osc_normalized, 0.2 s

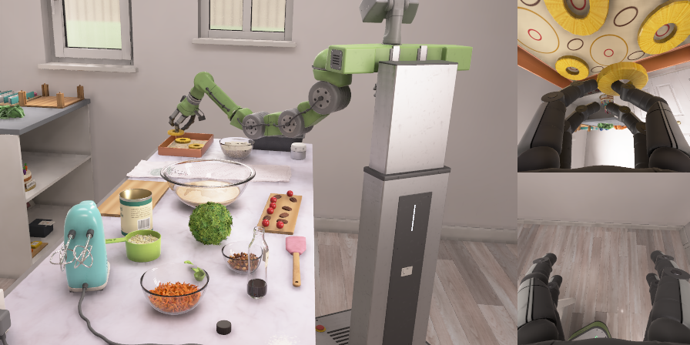R 480 -380 1150, 64 -30 -71, -42 -91 0, 126, tips 18 -74 147, 18 74 147, -18 74 147, -18 -74 147. L 709 550 1001, 50 29 -82, -50 87 1, 17, tips 18 17 146, 18 -16 146, -18 -13 145, -18 12 145. Base. Camera -1472 1184 1519, 86 -40 -30, -42 -91 3

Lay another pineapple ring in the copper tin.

[0.000, 0.000, 0.000, 0.000, 0.000, 0.000, -1.00, 0.000, 0.000, 0.000, 0.000, 0.000, 0.000, 0.000, 0.000, 0.000, 0.000, 0.000, 0.000, 0.070, -0.049, -0.006, 0.001, -0.001, -0.029, 0.96, 0.000, 0.000, 0.000, 0.000, 0.000, 0.000, 0.000, 0.000, 0.000, 0.000, 0.000, 0.000, 0.000, 0.000, 0.000]
